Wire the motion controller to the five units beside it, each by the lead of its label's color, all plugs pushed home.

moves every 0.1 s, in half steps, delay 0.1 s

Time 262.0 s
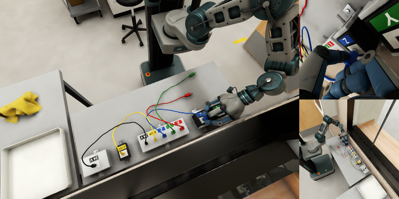C567 R558656290435572475536500407009t500488655i483500622m500517661r523500593e584562350

hold
hold
R502500498
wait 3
Rt500489500m500509500
Rt500486499
Rt500487498
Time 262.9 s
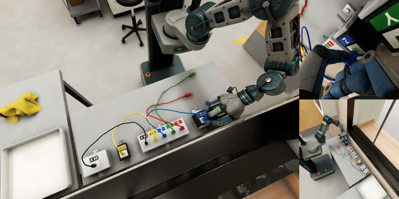C567 R559656290435572475537500407012t500486654i483500622m500517661r523500593e584562350

R500498500t500495501m500504498
Rt500502503m500498497
Rm500496497
Rt500503502m500494496
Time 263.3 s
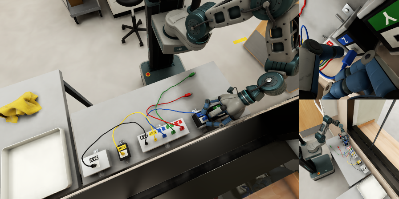C567 R559656290435572475537500407030t500475655i483500622m500524659r523500593e584562350

Rt500502501m500493496
Rm500496498
Rm500500501
Rm500503502
